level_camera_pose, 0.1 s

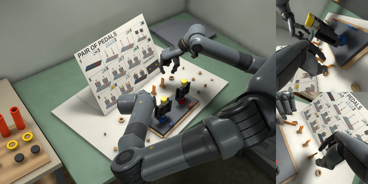R 142 929 1074, -1 100 -1, -99 -1 13, 14, tips 17 25 124, 25 67 125, 6 44 75, -13 40 67. L 20 977 880, -16 93 33, -66 15 -74, 6, tips 16 -30 124, 25 -62 125, 6 -44 75, -13 -41 66. Base. Camera 1045, 0 71 71, 100 0 0
R536732518499600499401499513014t500500500i500500500m500500500r500500500 L505744470484593533434515426006t500500500i500500500m500500500r500500500 B500500500

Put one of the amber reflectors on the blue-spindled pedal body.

Ri500499500m500500501 L505749470484593534433515427006r500500499
